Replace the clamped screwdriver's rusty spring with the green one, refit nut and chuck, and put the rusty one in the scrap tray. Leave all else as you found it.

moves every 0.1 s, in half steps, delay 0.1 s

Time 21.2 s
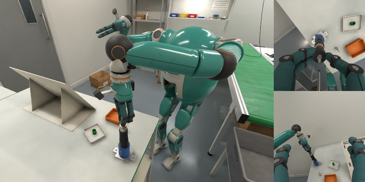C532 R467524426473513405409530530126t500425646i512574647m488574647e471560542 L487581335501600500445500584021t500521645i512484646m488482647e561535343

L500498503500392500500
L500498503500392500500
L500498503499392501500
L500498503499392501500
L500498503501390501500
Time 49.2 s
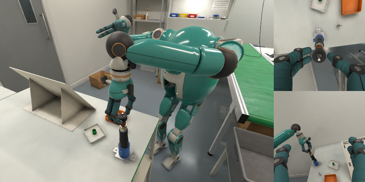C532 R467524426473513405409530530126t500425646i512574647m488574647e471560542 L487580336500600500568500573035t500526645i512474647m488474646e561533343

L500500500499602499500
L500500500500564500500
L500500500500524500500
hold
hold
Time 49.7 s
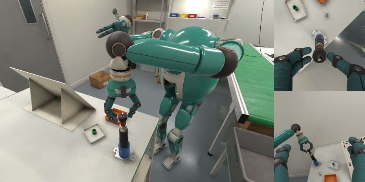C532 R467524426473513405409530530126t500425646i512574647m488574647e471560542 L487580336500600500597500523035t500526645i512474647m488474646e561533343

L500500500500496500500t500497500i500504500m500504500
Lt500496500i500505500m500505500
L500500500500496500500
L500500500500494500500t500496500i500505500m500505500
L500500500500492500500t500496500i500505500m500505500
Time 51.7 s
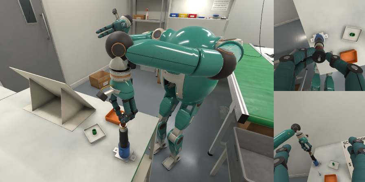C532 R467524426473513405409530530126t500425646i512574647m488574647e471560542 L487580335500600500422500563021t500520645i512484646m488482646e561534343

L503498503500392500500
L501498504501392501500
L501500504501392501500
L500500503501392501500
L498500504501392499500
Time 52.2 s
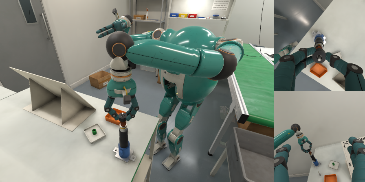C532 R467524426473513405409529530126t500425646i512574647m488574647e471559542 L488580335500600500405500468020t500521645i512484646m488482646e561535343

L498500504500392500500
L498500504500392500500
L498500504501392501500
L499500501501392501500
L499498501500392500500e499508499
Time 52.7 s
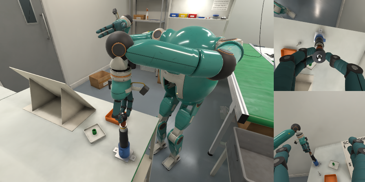C532 R467524426473513405409529530126t500425646i512574647m488574647e471559542 L488580336501600500477500403020t500521645i512484646m488482646e561535343

L499498501500392500500
L499500501500392500500
L499498501499392501500
L499500501500392500500
L497500500501392501500
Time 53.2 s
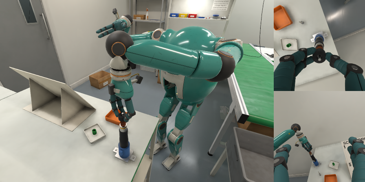C532 R467524426473513405409529530126t500425646i512574647m488574647e471560542 L488579336501600500569499428020t500521645i512484646m488482646e561536343

L499500499501400501500
L500498500500436500500
L500496500
L500496500
L500498500500500500500
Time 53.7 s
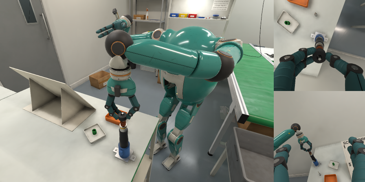C532 R467524426473513405409530530126t500425646i512574647m488574647e471560542 L487579336501600500598499478020t500521645i512484646m488482646e560536343

hold
hold
L500488500
L500476500
L500462500499502501500
L501456501499510501500
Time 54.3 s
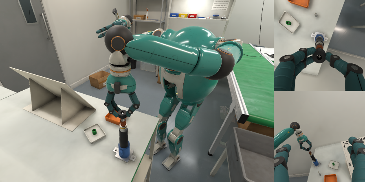C532 R467524426473513405409530530126t500425646i512574647m488574647e471560542 L487575336501600500598499478020t500521645i512484646m488482646e560535344

L504450510494534505500
L507452523488558508500e526470487
L514476546490578509500e540484475
L522506566492588509500
L527540575494590508500
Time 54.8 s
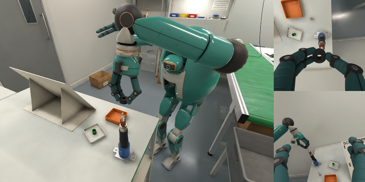C532 R467524426473513405409529530126t500425646i512574647m488574647e471559542 L490566343493600495576502436020t500521645i512484646m488482646e565528341

L528554577497586508500
L530572575501580504500
L528578574501576501500
L526584568501576501500
L526586562501576499500
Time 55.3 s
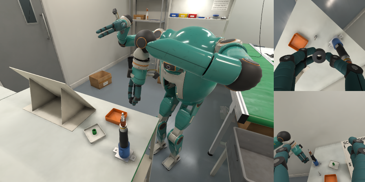C532 R467524426473513405409530530126t500425646i512574647m488574647e471560542 L498583363485599502510504401020t500521645i512484646m488482646e574539335

L526590557500576497500
L524592554499578496500
L523598550496582496500
L522598542493586495500
L521596535492590494500
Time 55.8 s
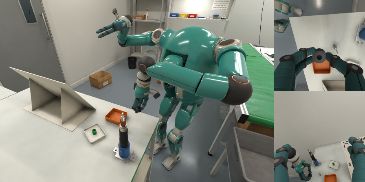C532 R467524426473513405409530530126t500425646i512574647m488574647e471560542 L505608378493599510440503420020t500521645i512484646m488482646e575552335

L515590526489590494500
L510580518486584496500
L508566512487576498500
L504546504492556499500
L501526501494534500500
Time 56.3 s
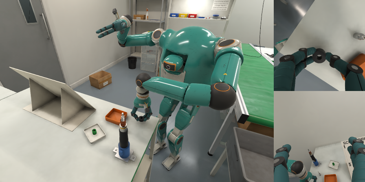C532 R467524426473513405409530530126t500425646i512574647m488574647e471560542 L508629384501600502401501484020t500521645i512484646m488482646e570561340

L500512500497516500500
L500502500499504501500
hold
Lt500488496i500507498
hold
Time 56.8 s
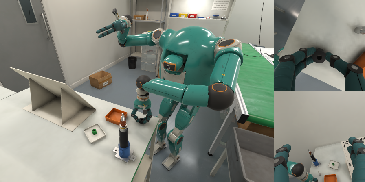C532 R467524426473513405409529530126t500425646i512574647m488574647e471560542 L508631384501600500400500494020t500521645i512484646m488482646e569562340

L500504500
L500508500
L500512500
L500512500
L500510500
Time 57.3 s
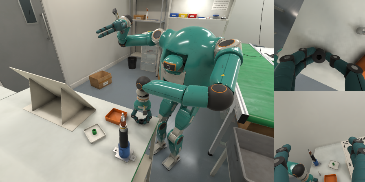C532 R467524426473513405409530530126t500425646i512574647m488574647e471560542 L508633384501600500400501494020t500520645i512484647m488482646e569563341

L500500500
hold
hold
hold
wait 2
L500500500500502500500t500491496i500507497m500507498
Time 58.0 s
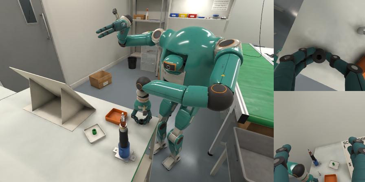C532 R467524426473513405409530530126t500425646i512574647m488574647e471560542 L508633384501600500400501494020t500520645i512484647m488482646e569563341

Lt500497499i500503499m500503499
L500500500500502500500t500501500i500499500m500499500
L500498500500502500500t500502500i500498500m500498500
L500488500500500500500t500503500i500496500m500496500
L500476500t500504500i500495500m500496500
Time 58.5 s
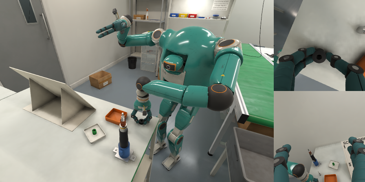C532 R467524426473513405409530530126t500425646i512574647m488574647e471560542 L508633384501600500400501495024t500523645i512482647m488480647e569563341

L500464503496506504500t500505500i500491500m500494500
L498458507488522508500t500503500i500493500m500496500
L489454523478548511500i500496500
L476454543468570515500
L464456562458584516500
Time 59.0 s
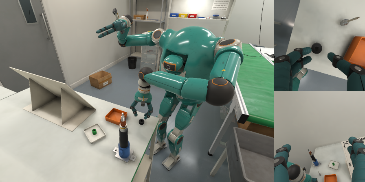C532 R467524426473513405409529530126t500425646i512574647m488574647e471560542 L507622387492599489402494520036t500527645i512474647m488474647e567557340

L458462570455586516500
L464474559455578513500
L475484541458564510500
L486492523468544507500
L495496510481526503500
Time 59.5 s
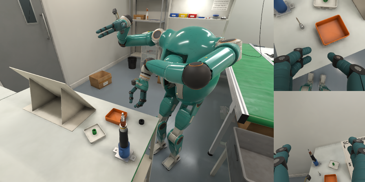C532 R467524426473513405409530530126t500425646i512574647m488574647e471560542 L498615400463587467439504579036t500527645i512474647m488474647e551548352

L500500503491512502500
hold
hold
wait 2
R503500497500498497500
R506500495499496493500
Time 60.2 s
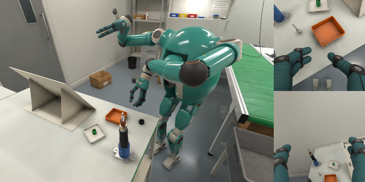C532 R467524426473513405409530530126t500425646i512574647m488574647e471560542 L497614401459584465446508584036t500527645i512474647m488474647e549547353

R510502491498492489500
R518502487495490483500e498504494
R524498484494486478500e498502494
R528498483493484474500e496502490
R531496481491480468500e495506486
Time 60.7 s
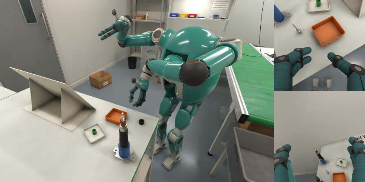C532 R471524423482513402412542522126t500425646i512574647m488574647e470560540 L497614401459584465446508584036t500527645i512474647m488474647e550547353

R534494478491478463500e494508484
R537486478490476458500e493504480
R540480478490474453500e493506480
R540478478489472446500e493508477
R539468481486472443500e492506475
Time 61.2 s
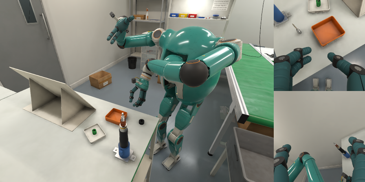C532 R481522418506506400431572500126t500425646i512574647m488574647e468562536 L497615401459585465446508584036t500527645i512474647m488474647e549547353

R534466481490470437500e492508473
R528458480488470433500e491506468
R522448483490470429500e492506467 L499498499500500500500
R508450482490468423500e492510464
R498444480492470419500e491506463 L500498500
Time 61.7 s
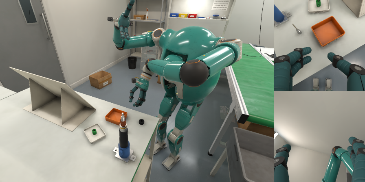C532 R490510412529484406488597479126t500425646i512574647m488574647e466563528 L497615401460585465446508584036t500527645i512474647m488474647e549547353

R484448476494470415500e492506461
R473450473497470412500e491504460
R458458468500472409500e493502458
R447470459501474405500
R439480452504476403500
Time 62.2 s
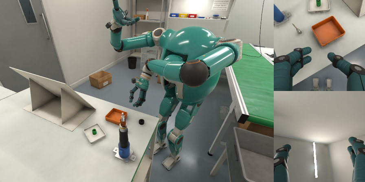C532 R485496406528454416567573483126t500425646i512574647m488574647e463564517 L497615401460585465446508584036t500527645i512474647m488474647e549547353

R433498442510478403500
R430516434513480403500e496492456
R432536427516482403500e499496453
R437558420520484402500e499494453
R447574419524488404500e500490455
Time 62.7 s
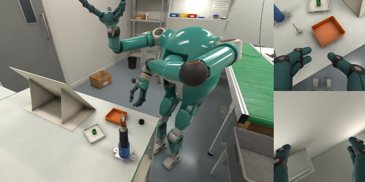C532 R466497389498449414600491503126t500425646i512574647m488574647e462563504 L497614401460585465446508584036t500527645i512474647m488474647e549547353

R458594417530490407500e501488453
R475606421532492410500
R490620426536494411500
R505626434541496413500
R520628442542500415500e504480451
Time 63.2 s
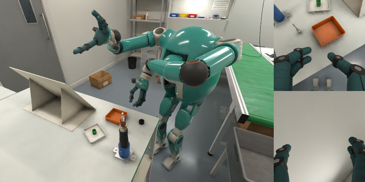C532 R456524367475487404556417497126t500425646i512574647m488574647e463561492 L497614401460585465446508584036t500527645i512474647m488474647e549547353

R537626448542504412500e508476445
R547614453541510408500e511470440
R551588460535518410500e514464437
R549566467530524420500e516464440
R546546473524526431500e519464446
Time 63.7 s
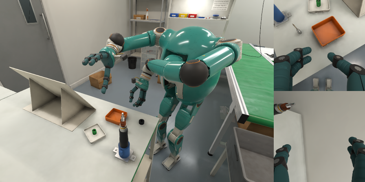C532 R465556354481541410477410464126t500425646i512574647m488574647e465555477 L497614401460585465446508584036t500527645i512474647m488474647e549547353

R541532477521528439500e520464450
R539526481520530445500e520468453
R536522484518530452500e520470456
R535518488518530457500e519470461
R530512492518530463500e520472466
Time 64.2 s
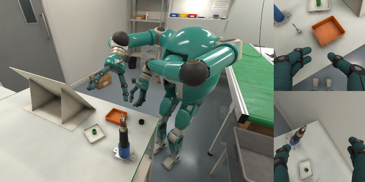C532 R477567348490565425424446463126t500425646i512574647m488574647e470546463 L497615401460585465446508584036t500527645i512474647m488474647e549547353

R530512495516530467500e520476469
R529510496514528471500e519476473
R524508497513524475500e518478476
R521506497511522479500e517482480
R518504500511520482500e515484481
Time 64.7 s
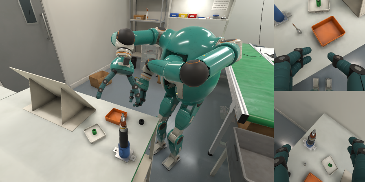C532 R484570347493578438405477481126t500425646i512574647m488574647e476539455 L497614401460585465446508584036t500527645i512474647m488474647e549547353

R517506501508516485500e512488484
R513502499506514489500e509490489
R510500499506510492500e508492491
R506502500505506493500e505496493
R503498500
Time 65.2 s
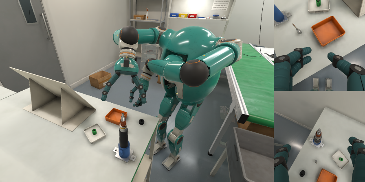C532 R488571347495583445401490494126t500425646i512574647m488574647e479536452 L497615401460585465446508584036t500527645i512474647m488474647e549547353

R501500501500502500500
hold
R500500500
hold
Rt500506500i500494500m500494500
R500502497t500512500i500488500m500488500
R500504494i500489500m500489500
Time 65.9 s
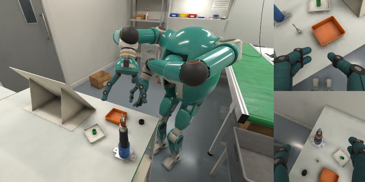C532 R489571347495584445400491496126t500426646i512573647m488573647e479536451 L497614401460585465446508584036t500527645i512474647m488474647e549547353

R501508492t500510499i500489499m500489499
R501512489t500507500i500489500m500489500
R500516484t500506500i500489500m500489500
R500518482t500506500i500488500m500488500
R500520479t500506500i500489500m500489500
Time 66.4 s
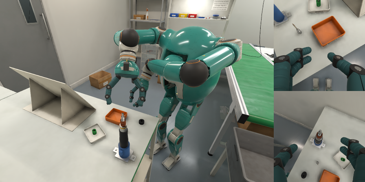C532 R489574344495584445400491496095t500441646i512554647m488554647e481537449 L497614401460585465446508584036t500527645i512474647m488474647e549547353

R500522479t500507500i500489500m500489500
R500524479t500508500i500488500m500488500
R500522482t500509500i500488500m500488500
R500518484t500509500i500488500m500488500
R498518486t500509500i500488500m500488500
